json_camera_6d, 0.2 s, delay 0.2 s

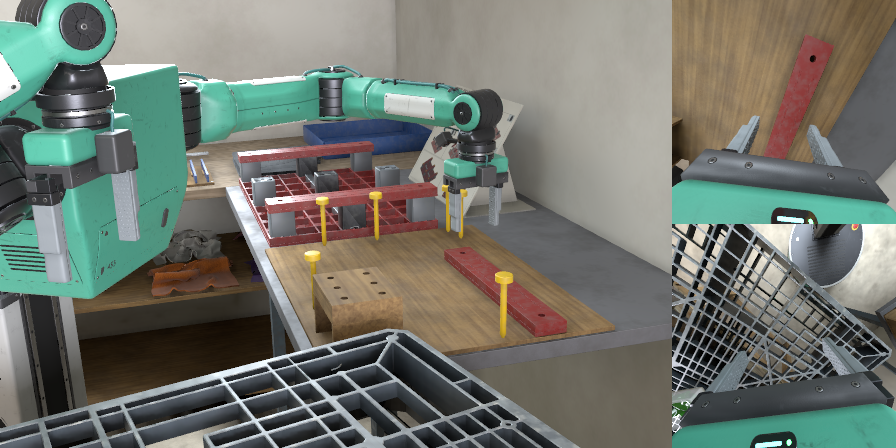R -231 22 774, 4 95 29, 29 -29 91, 110. L 259 -5 1497, 3 95 30, 92 -14 36, 70. Base. Camera 576, -4 -95 -29
{"right": {"position": [-0.231, 0.022, 0.774], "rotation": [-0.957, -0.047, 0.285, 0.286, -0.293, 0.912], "gripper": 0.110}, "left": {"position": [0.259, -0.005, 1.497], "rotation": [-0.383, -0.261, 0.886, 0.923, -0.144, 0.356], "gripper": 0.070}, "base": [0.000, 0.000, 0.000]}

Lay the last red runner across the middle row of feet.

{"right": {"position": [-0.231, 0.022, 0.773], "rotation": [-0.957, -0.047, 0.285, 0.286, -0.293, 0.912], "gripper": 0.110}, "left": {"position": [0.294, 0.040, 1.458], "rotation": [-0.242, -0.280, 0.929, 0.969, -0.106, 0.221], "gripper": 0.070}, "base": [0.000, 0.000, 0.000]}
